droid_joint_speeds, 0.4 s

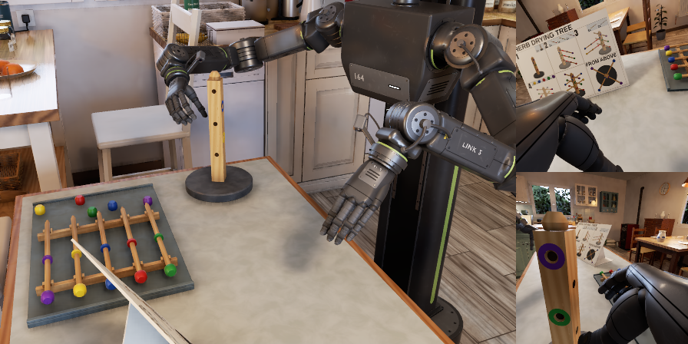R joints 42 59 -35 90 120 -64 -14, 516 -229 194, -25 64 -72, 81 55 20, 55, tips 13 5 105, 18 73 106, 3 73 105, -10 75 102, -23 76 91. L joints 25 51 -13 113 45 -79 54, 541 302 162, 12 -32 -94, -94 -35 0, 81, tips 13 10 103, 18 -89 104, 3 -90 105, -11 -90 102, -24 -88 86. Torso joints 691. Base. Camera 1090 821 611, -53 -73 -44, -81 59 0

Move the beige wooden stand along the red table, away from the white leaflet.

[0.78, -0.14, -0.52, -0.19, 0.03, -0.53, 0.34, 0.31, 0.000, 0.000, 0.000, 0.000, 0.000, 0.000, 0.000, 0.000, 0.000, 0.000, 0.000, 0.000, 0.000, 0.000, 0.000, 0.00, 0.00, 0.00, 0.00, 0.00, 0.00, 0.00, 0.00, 0.000, 0.000, 0.000, 0.000, 0.000, 0.000, 0.000, 0.000, 0.000, 0.000, 0.000, 0.000, 0.000, 0.000, 0.000, 0.000, 0.000, 0.000, 0.000]
